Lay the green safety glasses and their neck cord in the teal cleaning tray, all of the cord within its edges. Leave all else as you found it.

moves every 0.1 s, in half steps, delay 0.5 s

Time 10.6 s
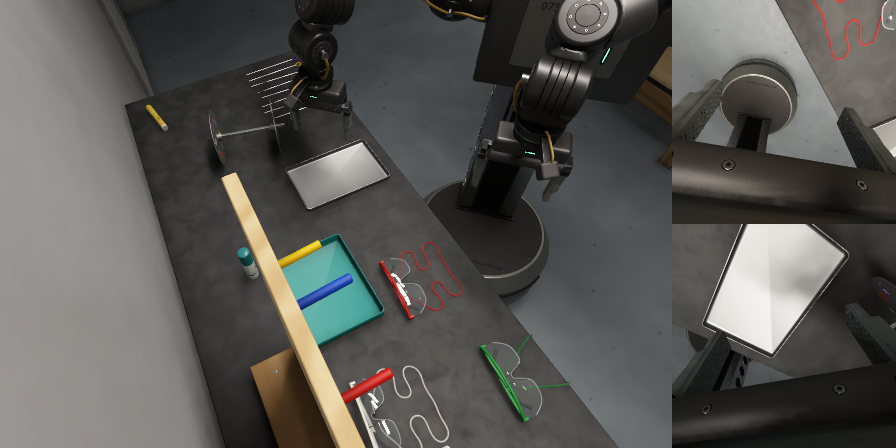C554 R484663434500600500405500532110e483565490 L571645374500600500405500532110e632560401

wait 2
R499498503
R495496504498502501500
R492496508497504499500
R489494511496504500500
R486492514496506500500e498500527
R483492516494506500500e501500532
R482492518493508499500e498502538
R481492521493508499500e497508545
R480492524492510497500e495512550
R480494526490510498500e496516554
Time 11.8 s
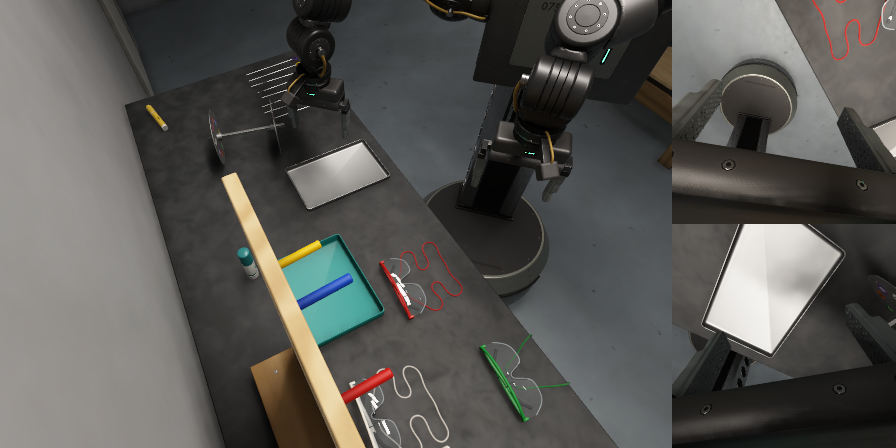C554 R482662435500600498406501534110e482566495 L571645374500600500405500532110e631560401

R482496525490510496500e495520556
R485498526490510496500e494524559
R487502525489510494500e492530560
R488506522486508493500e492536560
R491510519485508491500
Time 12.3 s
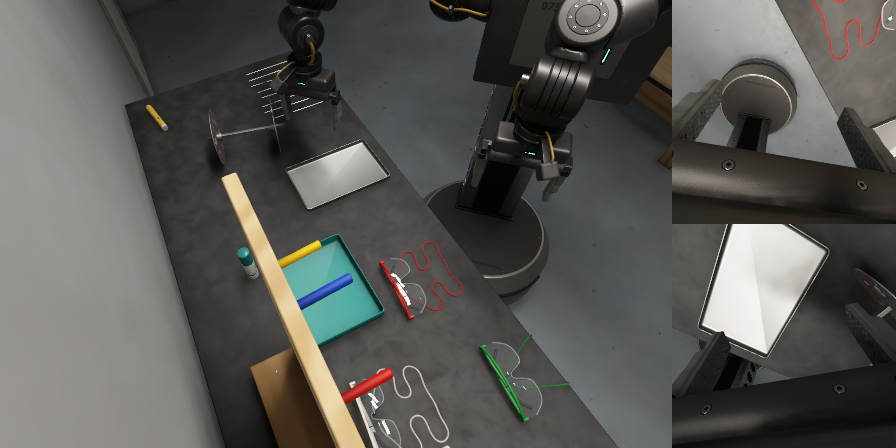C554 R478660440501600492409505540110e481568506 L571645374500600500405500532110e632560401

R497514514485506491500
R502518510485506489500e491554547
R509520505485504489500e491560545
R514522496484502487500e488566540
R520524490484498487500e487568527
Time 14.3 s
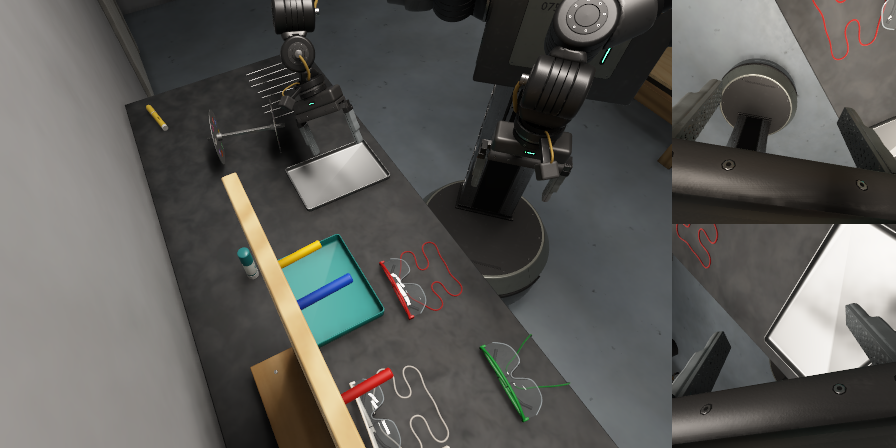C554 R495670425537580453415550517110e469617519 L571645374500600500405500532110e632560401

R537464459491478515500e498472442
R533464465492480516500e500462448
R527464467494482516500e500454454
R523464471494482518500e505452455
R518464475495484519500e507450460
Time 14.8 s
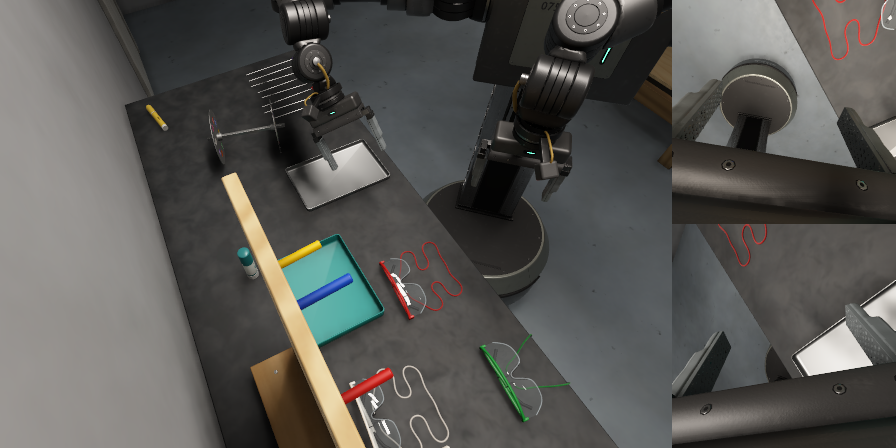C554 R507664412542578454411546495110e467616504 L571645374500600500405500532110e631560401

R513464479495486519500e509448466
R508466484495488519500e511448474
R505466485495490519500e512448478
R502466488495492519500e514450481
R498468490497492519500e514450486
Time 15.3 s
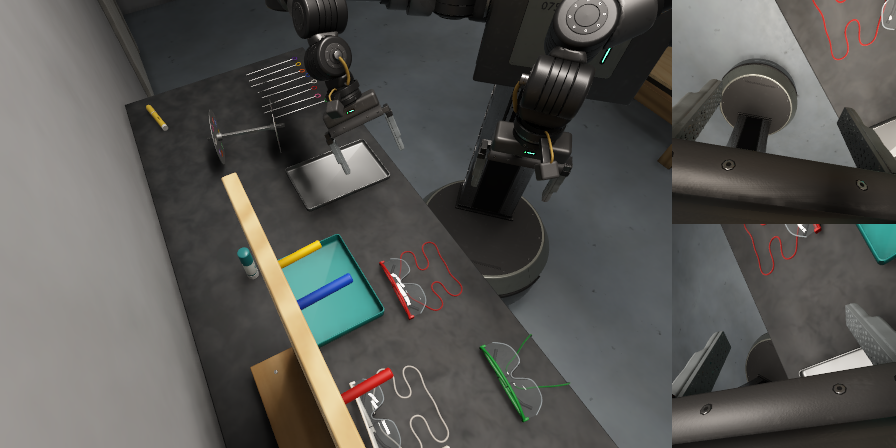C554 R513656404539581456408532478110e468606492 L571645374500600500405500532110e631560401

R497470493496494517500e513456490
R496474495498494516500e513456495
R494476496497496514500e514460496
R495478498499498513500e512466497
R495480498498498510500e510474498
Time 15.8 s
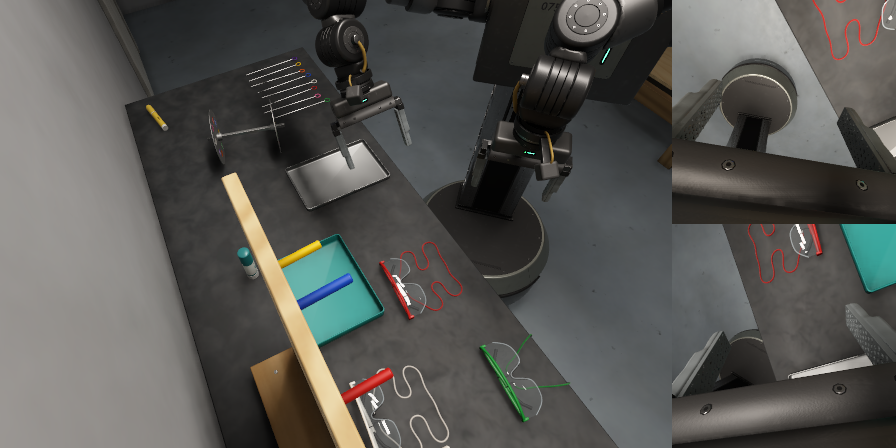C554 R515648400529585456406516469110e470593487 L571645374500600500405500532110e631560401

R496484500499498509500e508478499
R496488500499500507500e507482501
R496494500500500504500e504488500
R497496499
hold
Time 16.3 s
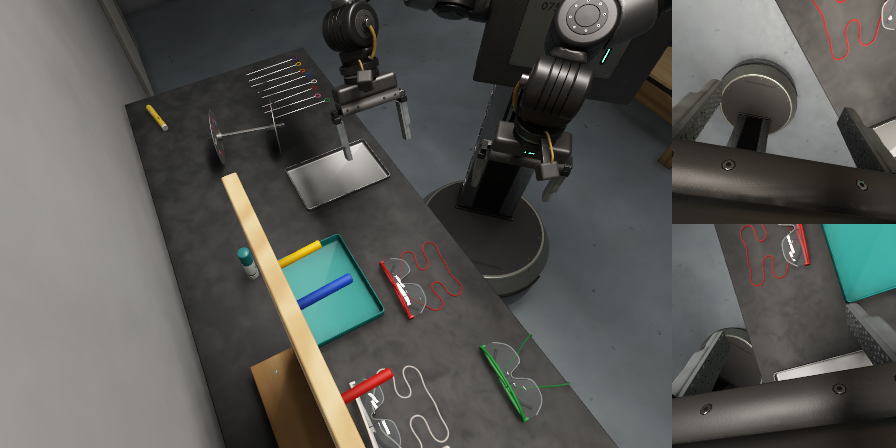C554 R514642399521587455406504465110e473585486 L571645374500600500405500532110e632560401

hold
hold
R511504489500500500460 L516498498500498500500
R520512474500500500460 L534498494500494500500
R534524451501500502463 L563496489500488500500
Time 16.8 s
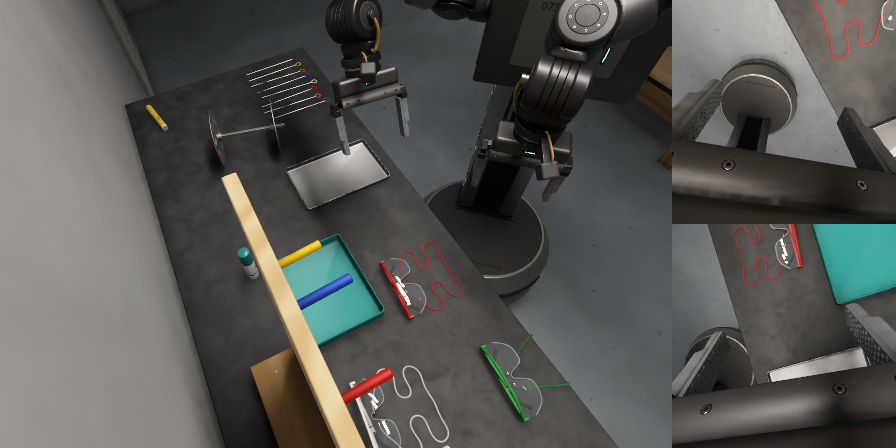C554 R512640399518587455407500464110e474582486 L571645374500600500405500532110e631560401

R545532431 L586498483500484500500
R555540419 L602496479500482500500
R559542413e534494401 L610496478500480500500
R559544413e539498401 L611494480500478500500
R557542413e543504402 L611494480500478500500
R557542413e546510403 L611492480500478500500
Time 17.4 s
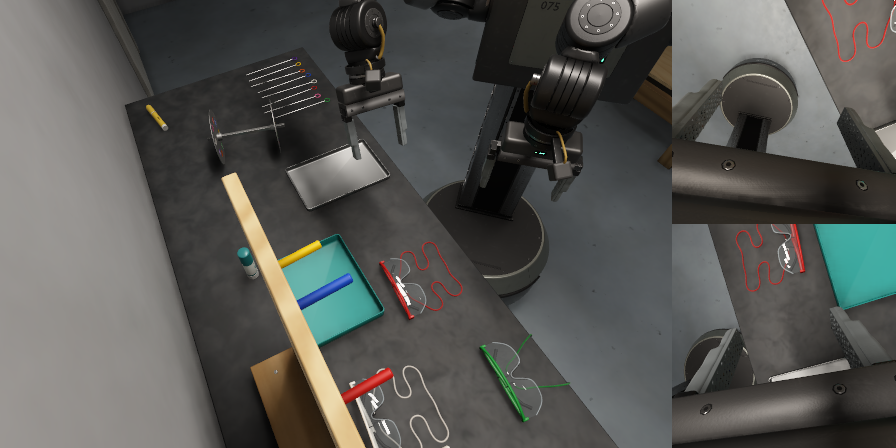C554 R516643393517588455407500464069e477580477 L578645373500600500404500527110e640556397

R558542411e550516403 L611496480502480499500
R558544411e556520405 L607496481502480499500
R558544411e558524411 L597496483502482499500
R558544411e563528413 L577496487500486500500
R557544413e567530418 L553496491500490500500
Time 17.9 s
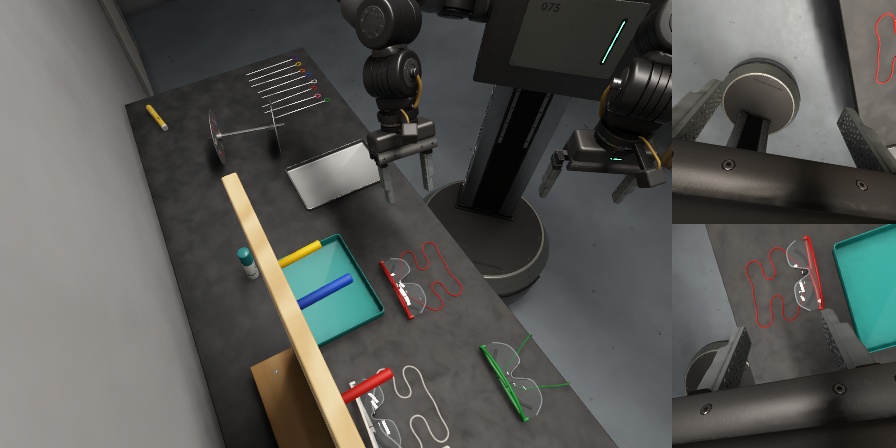C554 R530653373517588455407500464068e486581452 L604644367500600499401500511110e664551390

R558544411 L528498495
R556544411
R556542411
R556542411
R555540414
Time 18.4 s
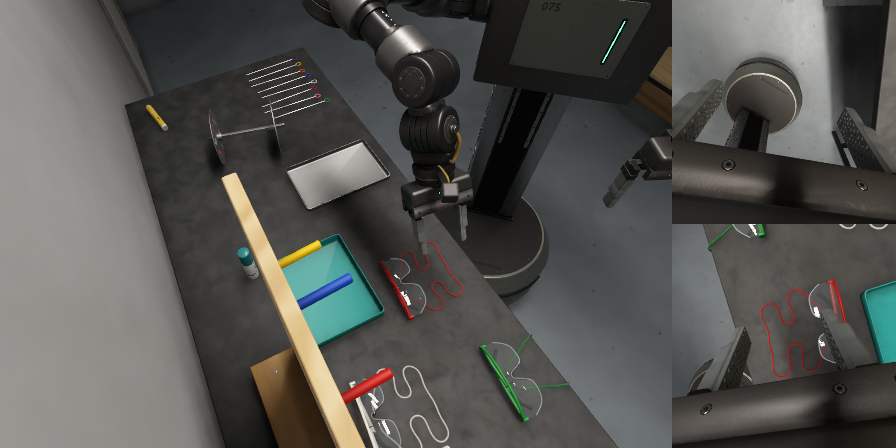C554 R544664351517588456407500464068e501586430 L626643363499600500400499496110e683549389

R552538422
R539530438
R527520456
R512508478
R505502491
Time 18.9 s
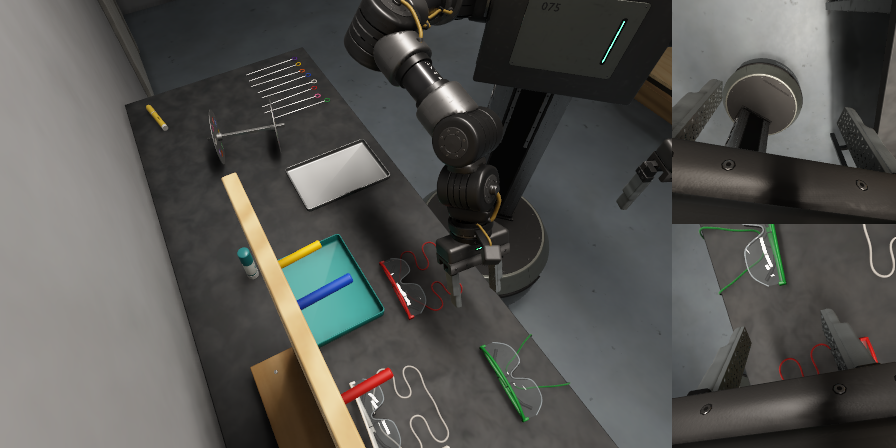C554 R557674330517588456407500464068e521597413 L629643363499600500400499495110e684549389

R499500498498500501500
hold
hold
R503516492e511508495
R506532484e522520491
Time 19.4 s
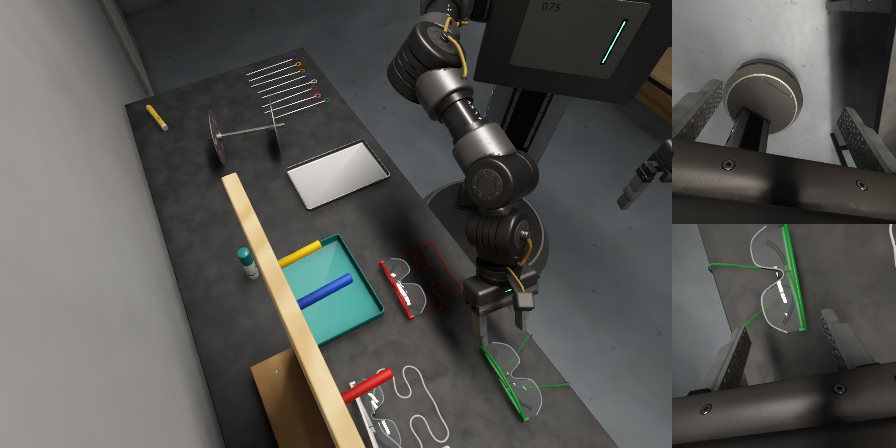C554 R565680319517588455407500464068e533603407 L629643363499600500400499495110e684549389

R513554473
R514562466
R517560469499500498500
R513548475
R507526486
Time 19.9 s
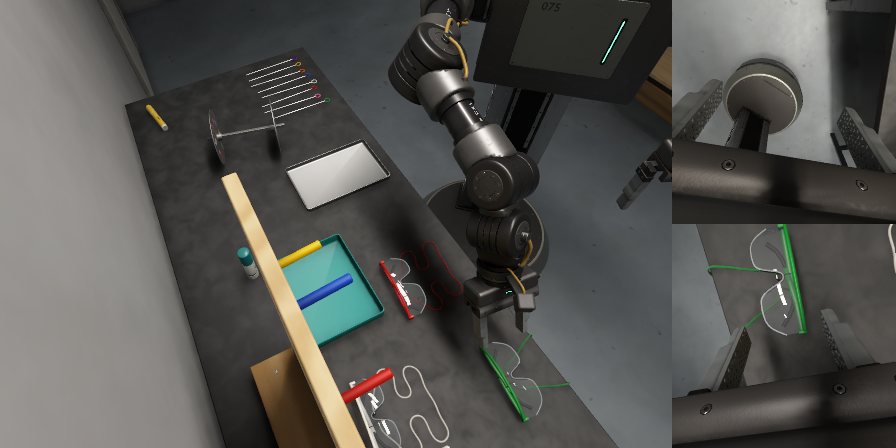C554 R565681318517588455407499464068e535605406 L629643363499600500400499495110e684549389

R502510495
hold
R500500500498500501496
hold
R500498500500500500496
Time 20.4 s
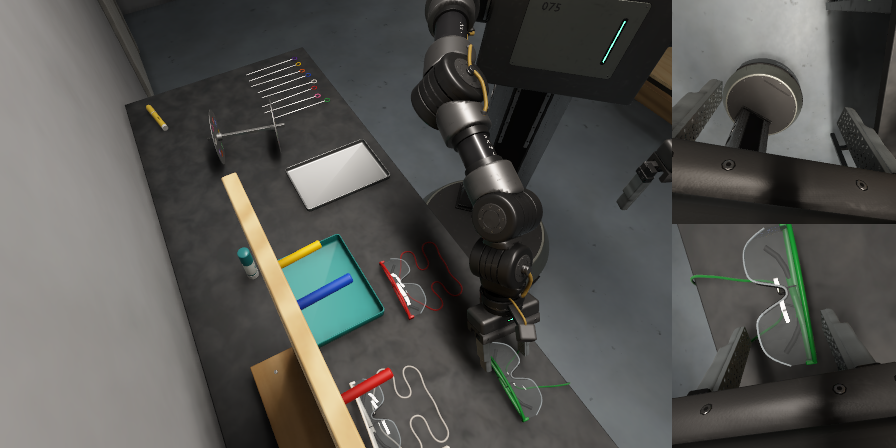C554 R568694311518588455407500464068e545617403 L629643363499600500400499495110e684549389

R498498501500500500496
hold
hold
R500500500500500500496
hold
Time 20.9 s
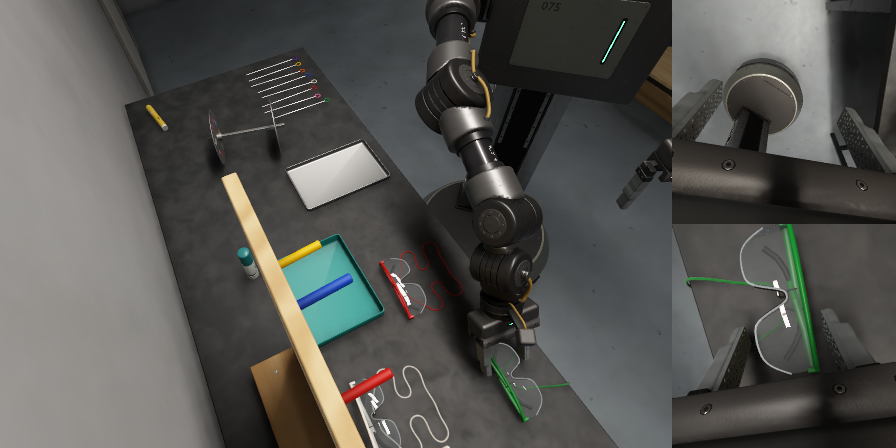C554 R569695311517587454407500464064e545617403 L629643363499600500400499495110e684549389

R500500500500500500496
hold
R500500500500500500496
hold
R500500500500500500496
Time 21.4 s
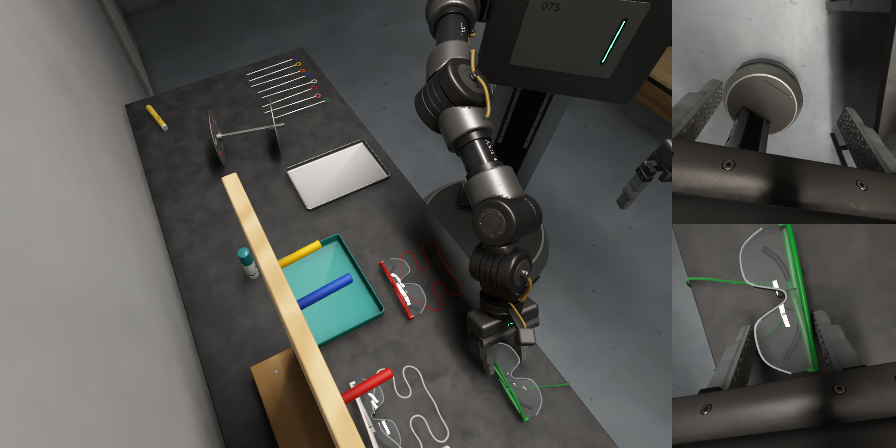C554 R568695311517587454407500464055e545617403 L629643363499600500400499495110e684549389

hold
R500496500500500500496
R500482500500500500505
R500462500
R501432502
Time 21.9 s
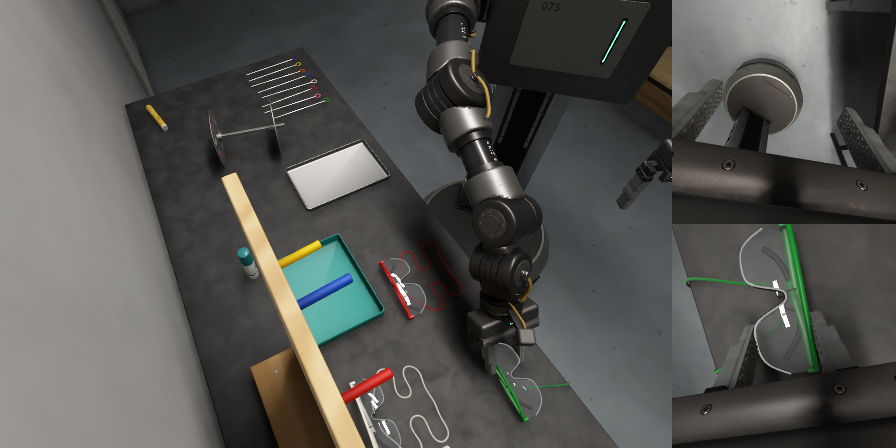C554 R568695311517587454407500464048e545617403 L629643363499600500400499495110e684549389

R500408506
R500388511498500501500e480414515
R502382514
R501380517497500499500
R503378518497500499500
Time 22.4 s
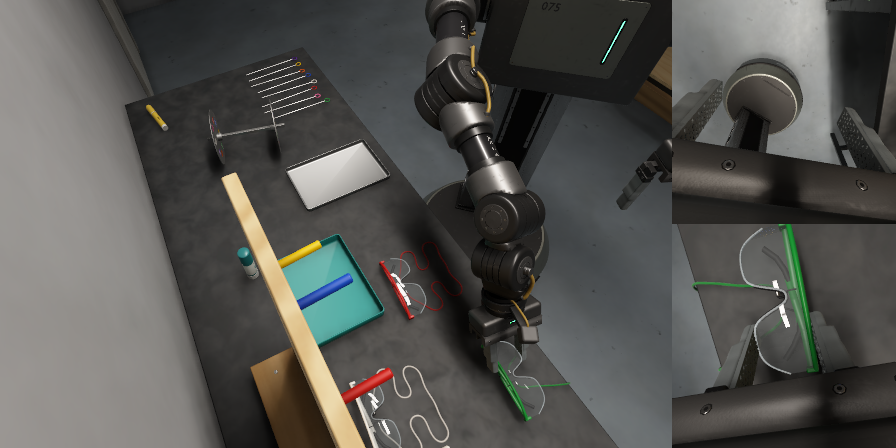C554 R568689311517587454407500464048e544612403 L629643363499600500400499495110e684549389

R501378517496500500500
R501380519
R501380519497500499500
R501382517497500499500e505428528
R501384517496500500500
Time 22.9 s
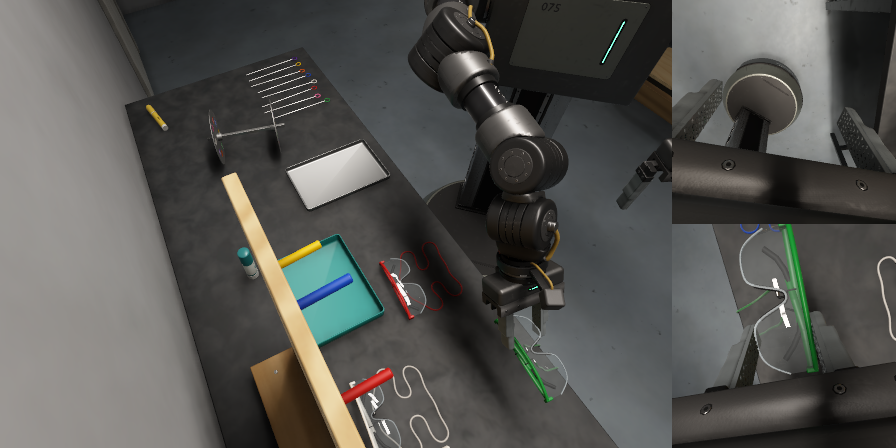C554 R569661314517586452407499464048e539593408 L629643363499600500400499495110e684549389

R500392515
R501414513
R501440508498500501500
R502470504
hold
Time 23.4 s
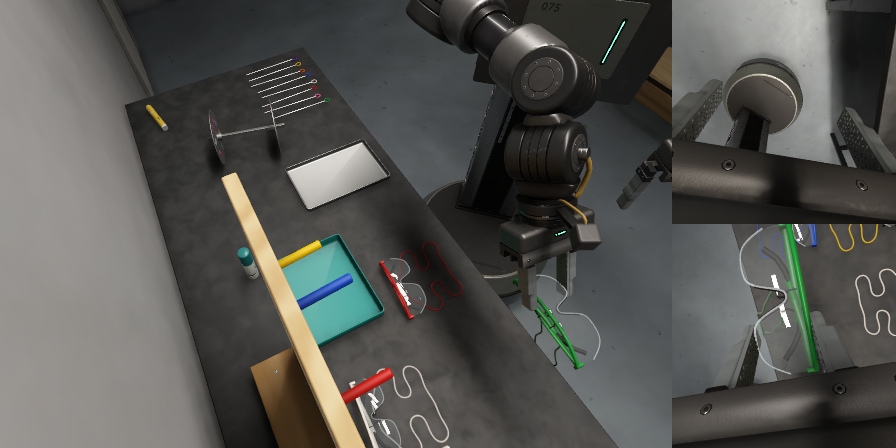C554 R569633318518585450407498464048e539576414 L629643363499600500400499495110e684549389

hold
hold
hold
hold
hold
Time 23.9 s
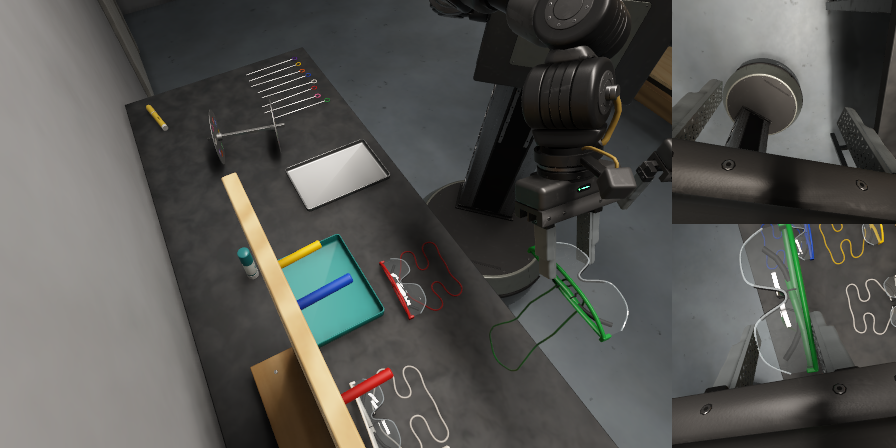C554 R569619320517584448407497464048e542569417 L629643363499600500400499495110e684549389

hold
hold
hold
hold
hold
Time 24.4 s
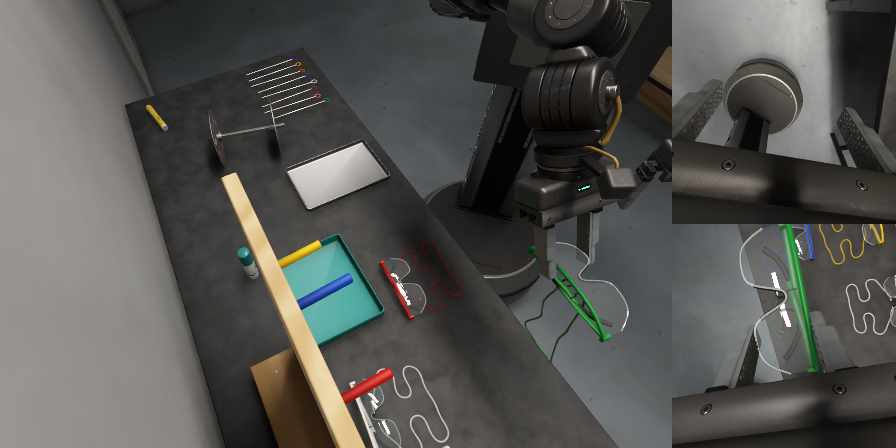C554 R569619320517584448407497464048e542569417 L629643363499600500400499495110e684549389

hold
hold
hold
hold
hold
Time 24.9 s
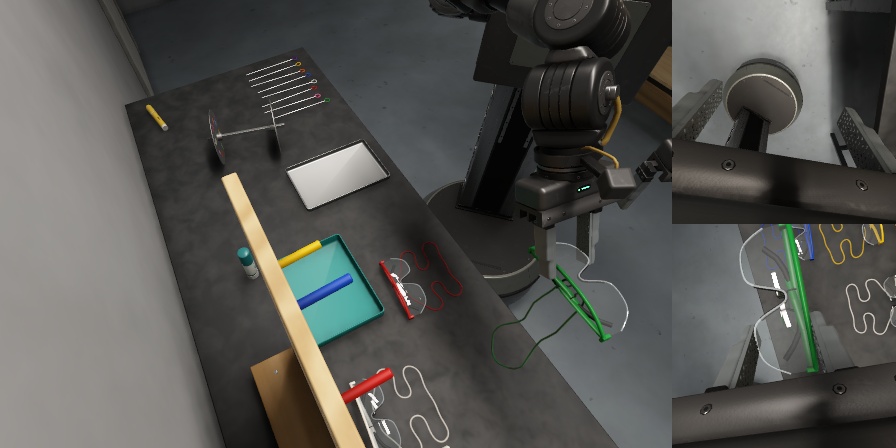C554 R569620320517584448407497465048e542569417 L629643363499600500400499495110e684549389

hold
hold
hold
hold
hold
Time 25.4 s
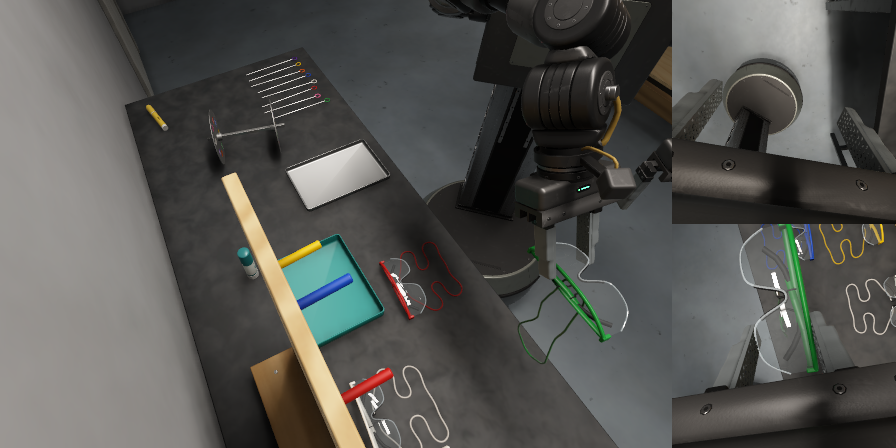C554 R569620320517584448407497465048e541569417 L629643363499600500400499495110e684549389

hold
hold
hold
hold
hold
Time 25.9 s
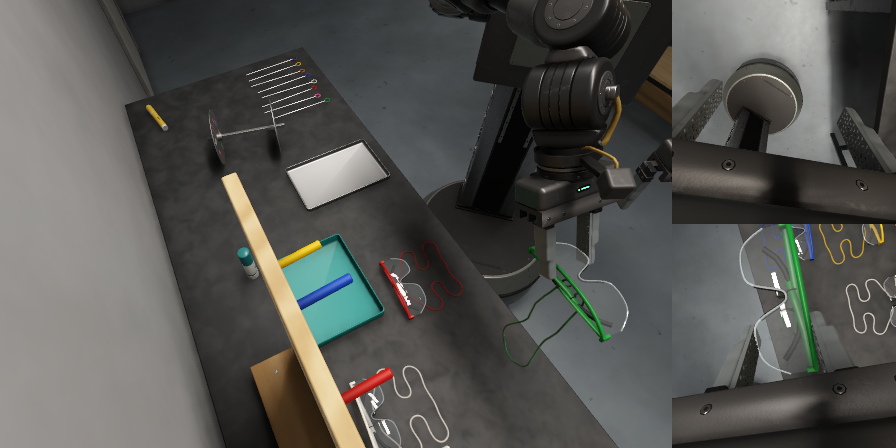C554 R569620320517584448407497465048e542569417 L629643363499600500400499495110e684549389

hold
hold
hold
hold
hold
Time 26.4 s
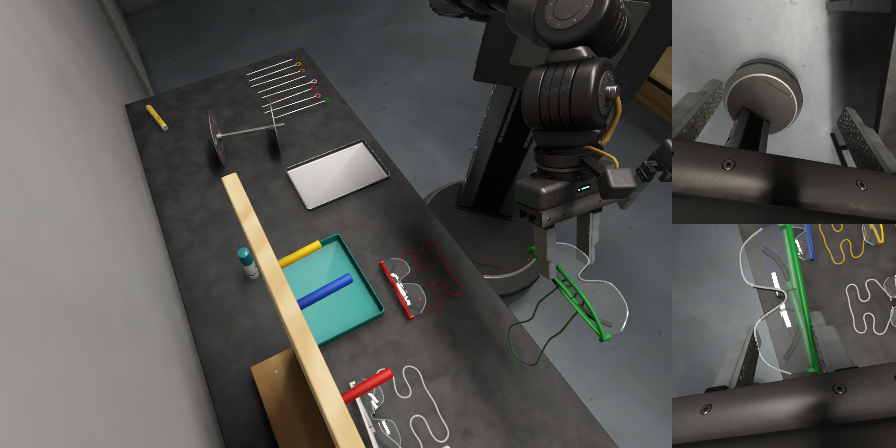C554 R569620320517584448407497464048e542569417 L629643363499600500400499495110e684549389

hold
hold
hold
hold
hold
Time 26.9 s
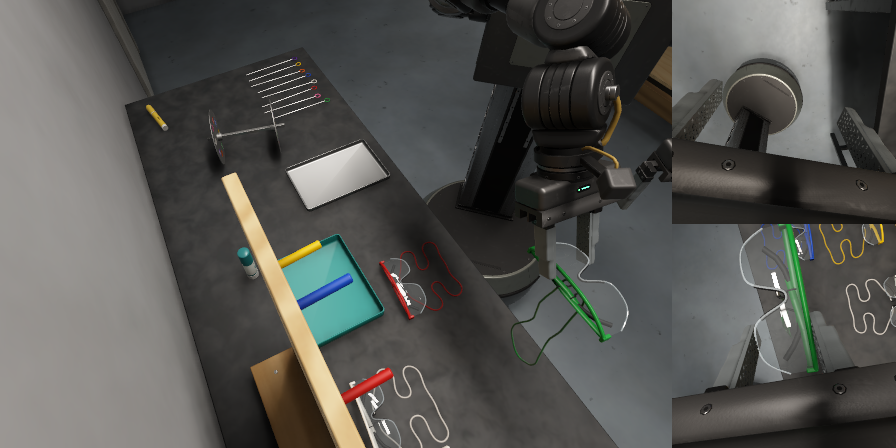C554 R569620320517584448407497464048e542569417 L629643363499600500400499495110e684549389

hold
hold
hold
hold
hold
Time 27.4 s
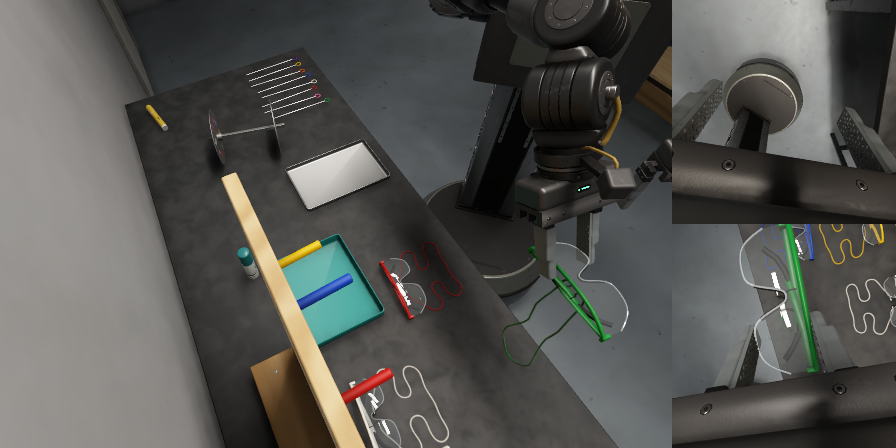C554 R569620320517584448407497465048e542569417 L629643363499600500400499495110e684549389

hold
hold
hold
hold
hold
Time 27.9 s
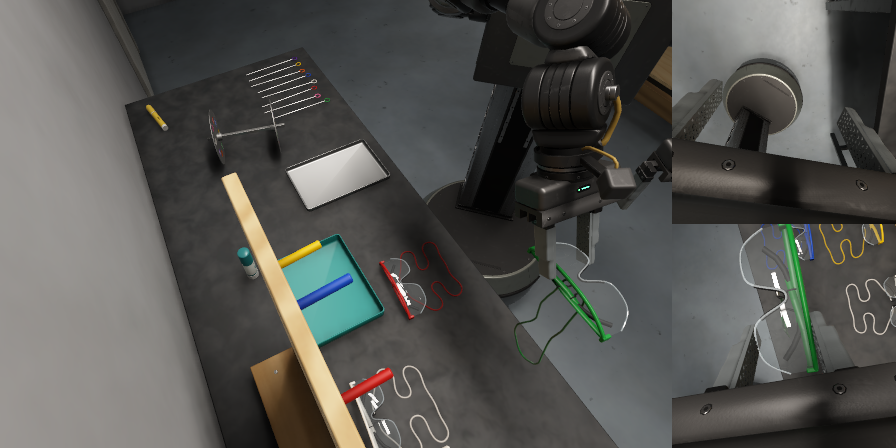C554 R569620320517584448407497464048e542569417 L629643363499600500400499495110e684549389

hold
hold
hold
hold
hold
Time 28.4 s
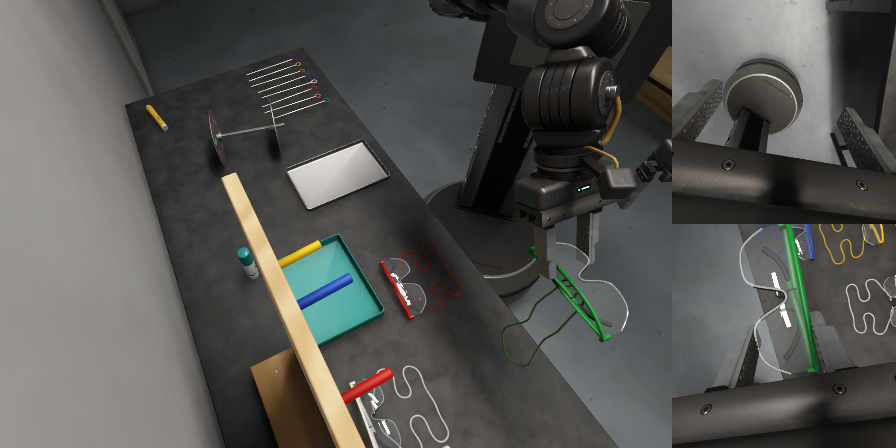C554 R569620320517584448407497465048e542569417 L629643363499600500400499495110e684549389

hold
hold
hold
hold
hold
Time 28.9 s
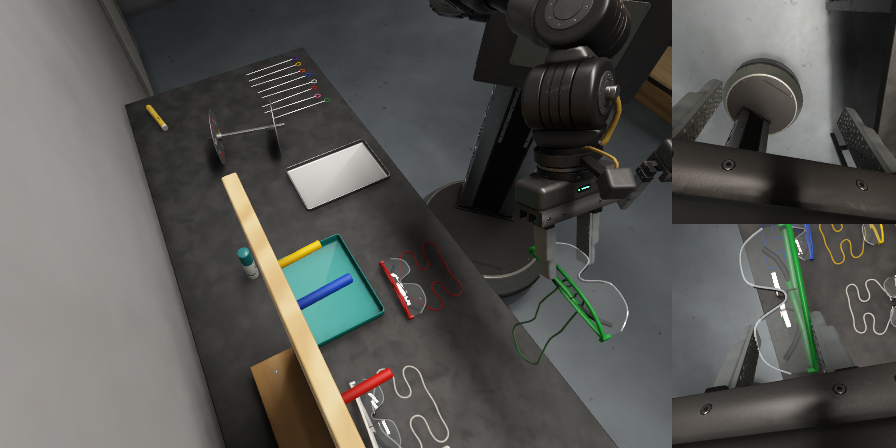C554 R569620320517584448407497465048e542569417 L629643363499600500400499495110e684549389

hold
hold
hold
hold
R492494506
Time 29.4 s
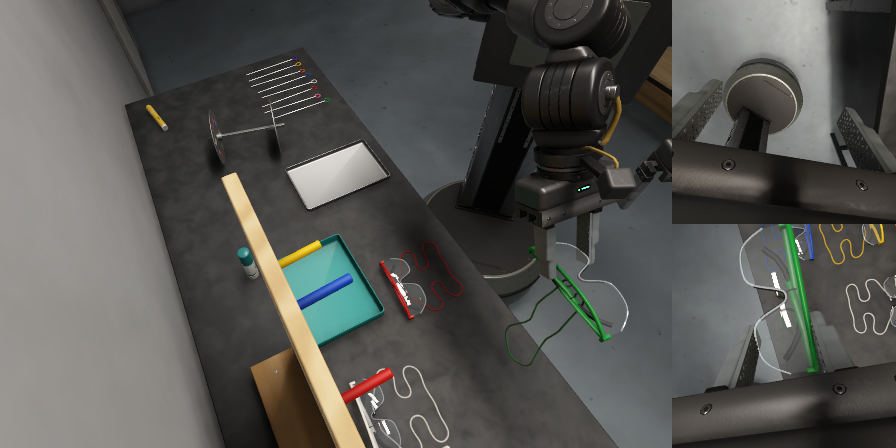C554 R569620320517584448407497465048e542569417 L629643363499600500400499495110e684549389

R480488510
R460478519
R442474527502498499500
R418468537502496499500
R404470545502496499500e432474546
R391474550503496501500
R388480553503496501500
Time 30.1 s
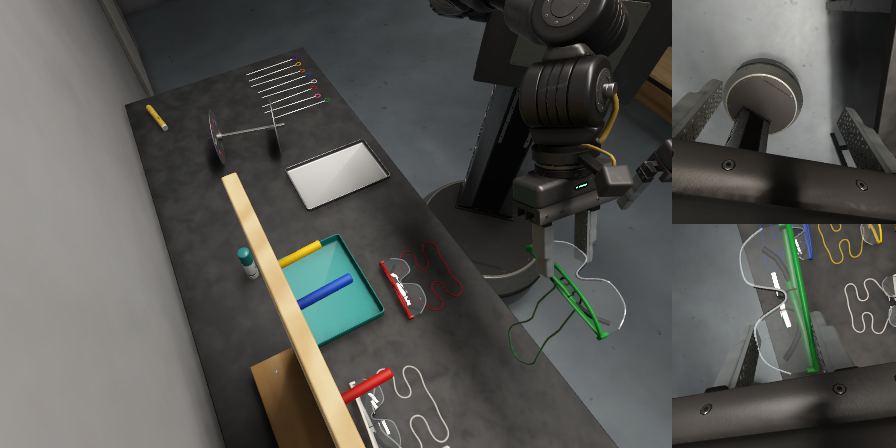C554 R567618321517584448407497465048e539568419 L629643363499600500400499495110e684549389

R387488552503496501500
R387496552503496501500
R389500551503496501500
R387500552e441498551
R389500551503496501500e451498549
